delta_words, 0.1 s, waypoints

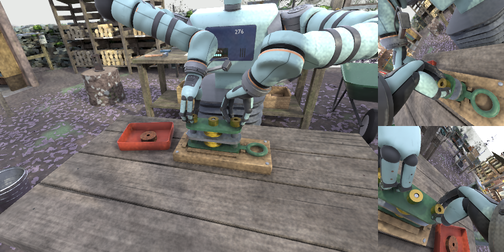R -5 254 486, 0 100 0, -47 0 -88, 21, tips 12 24 104, 18 57 105, 3 57 105. L 111 255 451, 0 100 0, 65 0 -76, 21, tips 14 -23 104, 18 -56 105, 4 -57 105. Base. Camera 377, -3 50 86, 100 7 0

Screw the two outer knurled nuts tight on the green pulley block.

R right 0 ccw 11 close 2t500499500i500501500m500501500 L left 1 ccw 10 close 2t501500500i500499500m499500500 B500501500
